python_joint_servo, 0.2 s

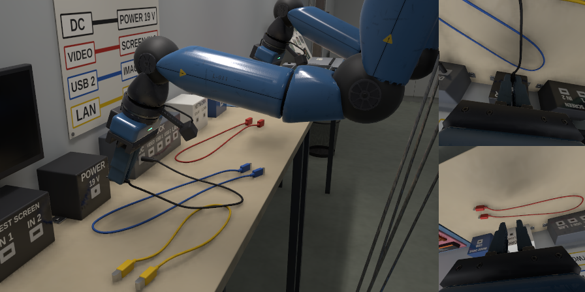R joints 16 -6 119 3 -91 -8, 458 -312 134, 38 -5 -92, 13 99 0, 22. L joints -1 8 93 0 -78 1, 573 206 78, 39 -1 -92, 1 100 0, 10. Torso joints 801. Base. Camera 164 863 389, 30 -90 -33, -95 -32 0
right.servo_j([0.285, -0.105, 2.075, 0.060, -1.583, -0.141])
right.gripper.move(0.022)
left.servo_j([-0.022, 0.141, 1.617, -0.003, -1.362, 0.017])
left.gripper.move(0.010)
torso.move(0.801)
base.move(0.000, 0.000, 0.000)

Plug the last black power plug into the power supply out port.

left.servo_j([-0.013, 0.156, 1.549, -0.003, -1.308, 0.008])
left.gripper.move(0.000)
